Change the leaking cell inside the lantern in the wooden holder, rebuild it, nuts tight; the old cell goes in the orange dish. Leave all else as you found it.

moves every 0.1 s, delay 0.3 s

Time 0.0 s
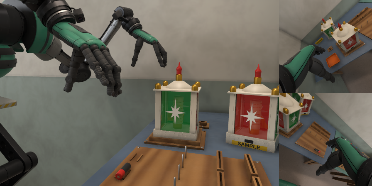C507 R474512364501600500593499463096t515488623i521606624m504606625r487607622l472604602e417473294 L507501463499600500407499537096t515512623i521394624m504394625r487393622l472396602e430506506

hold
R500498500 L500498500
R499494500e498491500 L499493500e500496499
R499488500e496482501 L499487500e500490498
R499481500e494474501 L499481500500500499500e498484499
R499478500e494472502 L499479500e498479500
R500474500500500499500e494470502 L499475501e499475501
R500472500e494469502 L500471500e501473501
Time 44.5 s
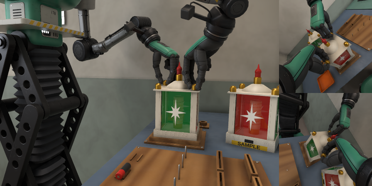C507 R538514400501600501470499595013t516532624i524560625m506560625r491540558l478541552e470447364 L520515434499600500418499557014t514468624i524439625m506439624r490459558l478460552e440484504

R498499501501553499500m500502500r499500502l501500501e457525471 L500500500500554501500
R499499502501555500500t499500500i500501500r499500503l501499502e459527485 L500500500500556501500
R500499502501554500500t499499500i500501500r500500504l501499504 L500500501500554501500
R500499501501553500500i500502501r500500504l500499504e474524507 L500500500500554501500
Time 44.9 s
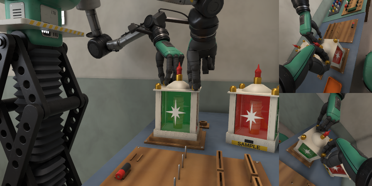C507 R538513399506600502527496596017t516530624i524562625m506562625r491540558l478541552e456458347 L520515434496600502461496592017t514469623i524437625m506438625r490459558l478460552e455480513

R500499501500554499500r500500504l500499504 L500500500500555501500e540489478
R501500501500556501500t500505500i500496500m501496500r500500504l500499503 L500500500499557500500t501498501i500504500m501504501r500501508l501501508
R502500500503560505500i500494500 L500500500496560500500
R502500499504550506500t500505500l500500501 L500500501496549501500t501498501i500505500m500504500r500500507
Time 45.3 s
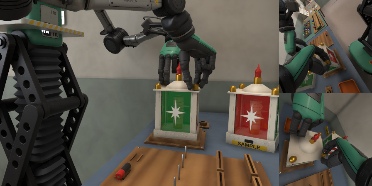C507 R537513399506600499585495552020t515529624i524564625m506564625r490540563l479540557e442467344 L520515434499600505535496594016t514469623i524437625m506438625r490459558l478460552e473474513

R501501500502528504500t500501500i499500500m499500500 L500500501498526501500t500499500i499500500m500501499
R500501500499495501500t501506498i499498499m499498499r499500499 L500500500500495501500t500495499i499503499m500502499r500499500l500500499e502496509
R500501500498464500500t502512496i499496498m500496498r500500497l501500497 L499500500500464500500t500490497i498505498m500505498r500500497l501500497
R499500499499445500500t502514495i499494498m500494498r500500497 L499500500500445500500t501487495i499507497m499506497
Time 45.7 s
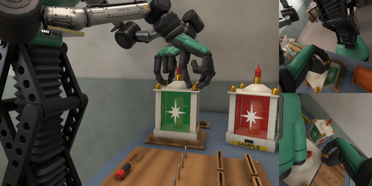C507 R537513399501600501599499483013t515532625i524560626m507561625r491540566l479539559e439476359 L520515434500600500588500547012t515468624i524440626m506441626r490460566l479461560e487469502

R500499499500440500500m500495498r500500497 L499499500499439500500r500500497l501500497
R501500499501440500500t500512496i499493498m500494498r500500497l501500497 L500499500499440500500t502486496i499507498m500507498r500500497
R501500500501441500500r500500497 L500499500499441500500m500506498r500500497l500500498
R501500500501441500500m500495498r500500497 L500499500499441499500t502487496r500500497l500500498e455511514
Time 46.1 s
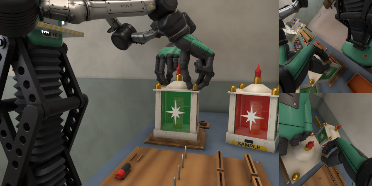C507 R537514399500600499595501533010t516535624i523560625m506560625r490540563l479539557e440473352 L520515434500600501554499584010t514466624i524441625m506442625r490460563l479461557e482470510

R501500500500439500500t499512496r500500497l500500498 L499499499499440499500
R501500500501440500500 L500499499499441499500r500499497l500499498e449522484
R501500500501448500500 L500498500499448499500
R501500501501456500500i499494498r499501498l500501499 L500498500500456499500
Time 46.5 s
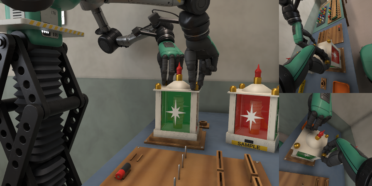C507 R537514399500600499541501591010t516535624i524559625m506560624r491540560l480539554e451463347 L520515434499600501475499597009t514466624i524441625m506442625r490460560l479461555e465473520

R500500501500461500500 L501499500500462500500r499499498l500499498
R500500501500474500500 L501498500500474500500
Rr500502499l500501499
R500500501500497500500 Lt503486496r500498499l500499499
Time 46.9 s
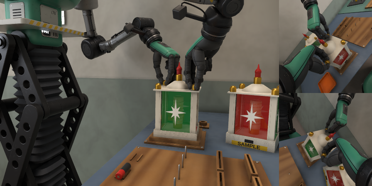C507 R538514399500600500473500596010t516534624i524559625m506559624r490540557l479540552e466452360 L520515434500600500420500559009t514466624i524441625m506442625r490459558l479460553e447481513

hold
hold
L500499500
hold
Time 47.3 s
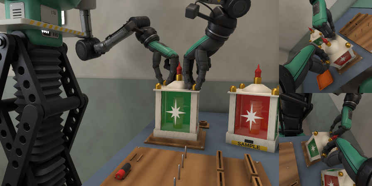C507 R538514399500600500458500591010t516534624i524559625m506560624r490542556l478541551e472446369 L520515434500600500411500546009t514467624i524441625m506442625r490457556l478458551e442484506

Rt499507498i499497499m500497499 Lt501492498i499504499m500503499
R500499501500499500500t500501500i500499500m500499500 L500499500500499500500t500499500i500501500m500501500
Rt500499500i500501500m500501500 Lt500501500i500499500m500499500
R500500500t500499500i500502500m500502500e502495499 Lt500501500i500498500m500498500
R500500500501506500500t500499500i500502500m500503500e496503485 L500499500500505501500t500502500i500498500m500498500
R500500499502517499500t500499500i500503500 L500499500500517502500t500502500i500497500m500497500
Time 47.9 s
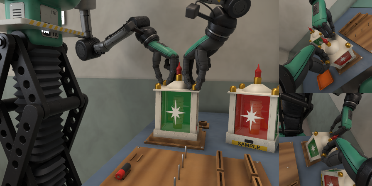C507 R538513399500600500458500591011t516533624i524559625m506560624r490542556l478541551e472446369 L520515434500600500411500545011t514467624i524441625m506442625r490457556l478458551e442484506

R499500499504527498500 L501500500500527503500t500503500i500497500m500497500
R499498499505531497500t500499499i500501500 L501499500500531504500t500501500m500496500r500502502l500501502
R498498499504537497500i500501500r500500501l500500501 L501499500500536503500t501500500i500498500r500501504l500501503
R498499500502547498500t499499500i500501500m500501500r500499502l500499502 L500500500500547502500r500502507l501502506e540482519
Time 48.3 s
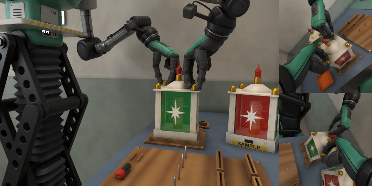C507 R538514400501600501466500594016t517531624i524562625m506562625r490542556l478541551e470447363 L520515434499600500415499553016t514470625i524438625m506440626r490457556l478458551e445483509

R498500501501554499500r500497503l501498505e454531476 L500500500500555501500l500501504
R499499502501556500500i500501500m500501500r500499505l500499504e457532491 L500499500500557501500r500500504
R500499501501556500500t499499500 L500500501500556501500r500500502l500500502
R501499501500556499500i500501500r500499503l500500502 L500500501500556501500r500500502
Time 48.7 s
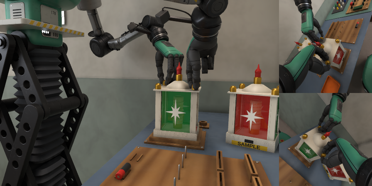C507 R538513399506600502519496598018t516530624i524563625m506563625r490542557l478541552e455458347 L520515433495600502453496588020t515471625i524436625m506436626r490458560l478459554e459477517

R501499502500556499500t499501500i500499500r500500505l501500504e479526525 L500500500500557501500t500498500i500502500m500502500r500501503l501501503e538491473
R502499501502559502500t500504500i500496500m500496500r500500504 L500500500498559500500t500494500i500505500m500505500
R502500500504560506500 L500500500495560501500i500505500m500505500
R501501499503544505500t500504500i500495500 L500500501495543501500t500497500m500502500
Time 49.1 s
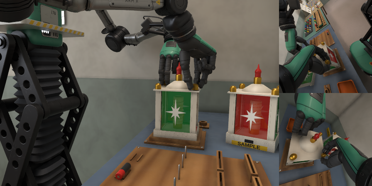C507 R537514399506600498582496557020t515529624i524564625m506564625r490540562l478540556e441469345 L520515434498600506529495595020t515471625i524435625m506436626r490459564l478460558e476471515

R500501500500519503500t500499500i499500500m500501500 Lt500495498i499503499m500502499r500500499l500500499
R500501500499485501500t500505498i499499499m500499499r500500499l500500499 L499500500500485500500t500489496i499505498m500504497r500500497l500500498
R500501501499457501500t501510497i499496499m500496499r500500497l500500497 L499500500500457500500t501486495i498507497m500507497l501500497
R499500499499442500500t501514496i499494498m500494498 L499499500500442500500r500500497
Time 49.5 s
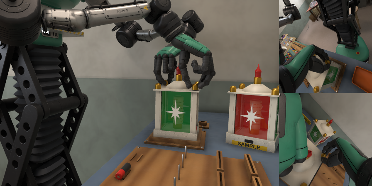C507 R537513399501600501599499485014t515532624i524560625m506561625r490540566l479539560e438477361 L520515434500600500587500549012t515467625i524439626m506440626r490460566l479461560e489467503

R500499499500439499500r500500497l501500497 L499499500499439500500r500500497l501499497
R500499499501439500500i500495498m499494497r500500497l501501498 L500499499499440500500r500500497e454511527
R501499499501440500500r500500497l501501498 L500499499499440500500r500500497l500500498
R501499500501439500500m500494498r500500497l500500498 L500499499499439499500r500500497l500500498e451515507
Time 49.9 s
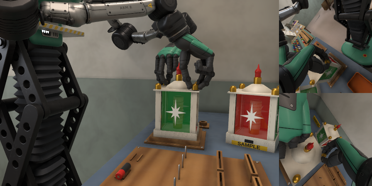C507 R537514400499600499596501529010t516534624i523559625m506560625r490540564l479540557e440473353 L520515434500600501557499582009t514465624i524441625m506441625r490460563l479461557e481470512

R502499500501438500500r500500497l500500498 L500498499499438499500
R501499500501442500500 L500498499499443499500r500499497l500499498
R501499501501452500500r500501498l500501498 L500498499499453499500e459520469
R500499501500459500500 L500498499500460499500
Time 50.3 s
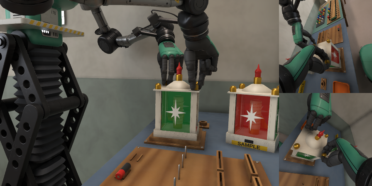C507 R537514399500600499543501590009t516535624i524558624m506560624r490540560l479540555e451463349 L520515434499600501477499597009t514465624i523441625m506441625r490460560l479460554e463474520

R500499501500466500500 L500498499500466500500t503487496r499499499l500499499
R499499501500479500500r499501499l500501498 L500499499501479500500
Rt499507498i499497499m500496499l500500499 Lt502491497i499504499m500504498r500499499
Rt500502500i500499500m500499500r500499500l500500501e504493503 Lt500498500i500501500m500501500r501500500l500501500
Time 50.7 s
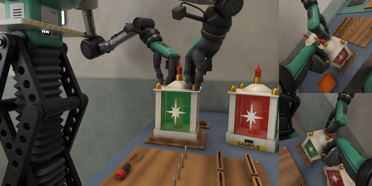C507 R538514399501600500475501597009t516535624i524558624m506559624r491541558l479541552e467451362 L520515434500600500420500560009t514465624i523441625m506441625r490459557l479460552e445482510

R500499500500503500500t500499500i500501500m500501500r501499501e500498493 L500498499500504500500t500501500i500499500m500499500l500501501
R500499500502514499500t500499500i500502500m500502500l500500501e489511473 L501498499500515502500t500501500i500498500m500498500r500501501
R500499499504525498500t500499500i500503500m500503500 L501499499500526503500t500501500i500498500m500498500
R499500499505531498500t500499500 L501499500500531503500t500502500i500497500m500497500
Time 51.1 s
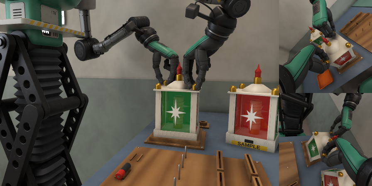C507 R538514399501600500458500591010t516534624i524558625m506559625r490541557l478541552e472446369 L520515434500600500410500544010t514466624i523440625m506441625r490458556l478459551e441484505

R499499499505535498500t500499499 L501499500500535503500t500501499i500499500
R498499500503545498500m500501500 L500500500500545503500
R498499501501553499500e455527468 L500500500500554502500e545482514
R498499502501556499500i500501500m500501500r500500501l500499501e458529484 L501499501500556501500
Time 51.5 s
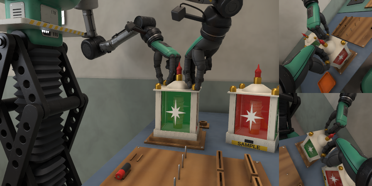C507 R538513399503600503485498599015t517532624i524561625m506562625r491540558l478541553e464453356 L520515433497600501427497569016t514469625i524438625m506438625r490459557l478460552e449481512

R500498502501556499500t499499501i500502500m500501500r499499502 L500499500500556501500i500499500m500499500r500500502l501500502
R500499502500556500500r499501505l501498503 L500500500500556501500t500501501
R501499502500556500500t499498501i500501501r499500505l501499505 L500500500500557501500t501502501m500501500r500501504l501501506
R501500501501558502500t499504500i500497500m500496500r500500506l501499506 L500501500498559500500t501497501i500504501m500505500r500500507l500501506
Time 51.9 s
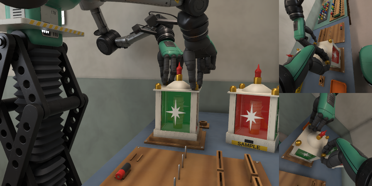C507 R537513399507600501551496586017t517531623i524562625m506563625r491540558l478541553e447464345 L520515434496600504487495599017t514470624i524438625m506437625r490459557l478460552e466474517

R502500500503561505500t499505500i500496500l500500504 L500501501495561500500t501495500i500504500
R502500500504548505500i499495500m500496500 L500500501495547501500t500494500i500505500m500505500
R501500500502525503500t500501500i499500500m500501500 L500499500498524501500t500497499i500502499m500501499
R500500500499492501500t502506498i499499499m500498499r500500499l500500499 L500500500500492501500t500493497i499505498m500503498r500500499l501500499
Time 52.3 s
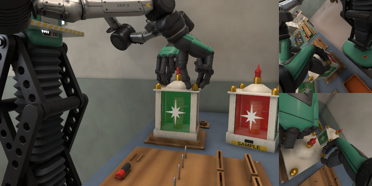C507 R537513399505600497597496524018t515530624i524563625m506563625r490540564l479539558e438474351 L520515434500600505562496579018t515470625i524437625m506438625r491460562l479461558e483469509

R499501500498462501500t502511496i499497498m499496498r500500497l501500497 L499500500500462500500t500491497i499505498m500504498r500500497l501500497e475511521
R499500500499444500500 L499500500500444500500
R500500500500439500500t500510497i500496499r500500497l501501497 L499499500499439500500t501490497i499505498r500500497l501500497
R501500500501439500500t500511496i499494498m500495498r500500497l501500497e522476480 L500499500499440500500t502488496i499506498m500505498r500500497l500500498
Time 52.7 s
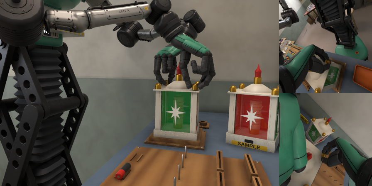C507 R537514400500600500599500487013t515532625i523560625m507561625r490540566l479539560e439477360 L520515434500600500586500552011t516467624i524440625m506441625r490459566l479461559e488467504

R501499500501439500500r500500497 L500499499499440499500t502486496l500500498
R501499500501439500500t499511497i499495499r500500497l500500498 L500499499499440499500t502487496r499500497l500500498e451514509
R502499500501438500500r500500497l500500498 L499499499499439499500l500499498
R501499501501441500500 L499498499499442499500r500499497l500499498
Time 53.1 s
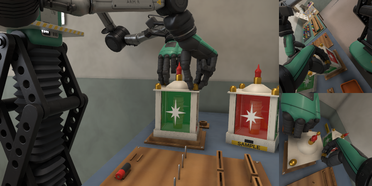C507 R537514399500600499578501562010t516535623i523559624m505559624r490540562l479540556e444468348 L520515434499600501522499597010t515466624i524441625m506442625r491460562l479461556e472472517

R501499501501450500500r500501498l500501498 L500498499500451499500
R501499501501458500500 L501498499500459500500r500499498l500499498
R500500502500463500500 L500499499500464500500
R499499502500476500500t498511496i499495498r499501499l500501499 L500499500501477500500
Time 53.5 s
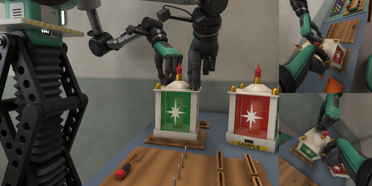C507 R537514399500600499507501600009t516535624i523559625m506559624r491540559l479539553e460458354 L520515434500600500443500582009t515466624i524441625m506442625r490459559l479460553e453478517

Rt498508497i499496498m500497499 L500499499501490499500t502490497i499504499m500504498r500499499
Rt499503499i500499500m500499500r500501500e504494502 Lt501497499i500501499m500501499r500499500
R500499501500501500500t501500500i500501500m500501500r501499501l500499501 L500499499500502500500t500501500i500499500m500499500r500500501
R500499500501512499500t500499500i500502500m500502500 L500498499500513502500t500501500i500498500m500498500r500501501e510498509
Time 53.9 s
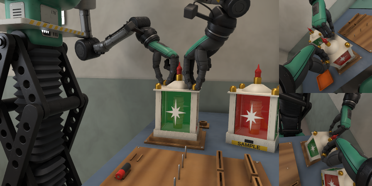C507 R538513399501600500459500591009t517535624i523559625m506559624r490541557l479541552e472446368 L520515434499600499411500546009t515466624i524441625m506442625r490459557l478459552e441484506

R499500500503523498500t500499500i500502500m500502500 L501499500500524503500t500501500i500498500m500498500
R499499499505530498500t499499500i500503500m500503500e469527455 L501499500500531504500t500501500i500497500m500498500
R499498499505533497500m500502500 L500499499500534504500t500502500m500497500
R499499500503542498500i500501500 L500499499501543503500m500498500
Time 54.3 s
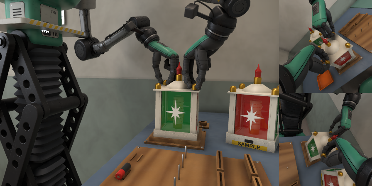C507 R538513399501600500463500593013t517532624i524561625m506560624r491540558l478540552e471447366 L520515434499600500413499550013t515468624i524440625m506440625r490458557l478459551e442483506

R498500501502552499500t500499500e456527468 L500500500501552501500e544482516
R498499502501556500500t500498500i500501501m500501501r499499502l501499502e455531483 L500500501500557501500
R499498502501556500500t499498500m500502501r499501505l501499505 L500500500499556501500m500499500r500500502l500501502
R500499502500556499500r499501505 L500500500500556501500i500499500m500498500r500500504l500501503
